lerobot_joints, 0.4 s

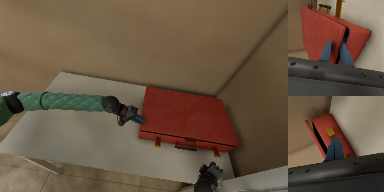R joints 131 102 -146 124 -164 57 -11, 641 -680 102, 75 -42 -51, -44 25 -86, 0. L joints 68 20 -77 101 75 -41 -93, 731 -260 130, 13 -83 -54, -13 53 -84, 23. Torso joints 606. Base. Camera 357 -303 799, 64 10 -76, 30 -95 12
{"right_j1.pos": 131.3, "right_j2.pos": 102.0, "right_j3.pos": -145.7, "right_j4.pos": 123.5, "right_j5.pos": -163.9, "right_j6.pos": 56.6, "right_j7.pos": -11.1, "right_grip.pos": 0, "left_j1.pos": 67.9, "left_j2.pos": 20.0, "left_j3.pos": -77.2, "left_j4.pos": 101.3, "left_j5.pos": 74.8, "left_j6.pos": -41.0, "left_j7.pos": -93.0, "left_grip.pos": 21, "t1.pos": 605.9, "forward.pos": 0.0, "left.pos": 0.0, "turn_left.pos": 0.0}

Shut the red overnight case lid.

{"right_j1.pos": 131.3, "right_j2.pos": 102.0, "right_j3.pos": -145.6, "right_j4.pos": 123.5, "right_j5.pos": -163.9, "right_j6.pos": 56.7, "right_j7.pos": -11.1, "right_grip.pos": 4, "left_j1.pos": 67.9, "left_j2.pos": 20.2, "left_j3.pos": -77.2, "left_j4.pos": 101.5, "left_j5.pos": 74.9, "left_j6.pos": -41.2, "left_j7.pos": -93.0, "left_grip.pos": 21, "t1.pos": 605.9, "forward.pos": 0.0, "left.pos": 0.0, "turn_left.pos": 0.0}
